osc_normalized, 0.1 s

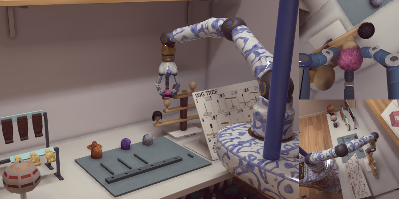R 651 3 226, 0 -1 -100, 91 42 -1, 42, tips 0 -28 147, 25 14 146, -25 14 146. Base. Camera -735 1090 747, 78 -55 -30, -58 -82 1

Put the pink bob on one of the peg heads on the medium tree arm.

[-0.002, -0.001, -0.041, 0.000, 0.000, 0.000, 0.62, 0.000, 0.000, 0.000, 0.000, 0.000, 0.000, 0.000, 0.000, 0.000, 0.000, 0.000, 0.000]
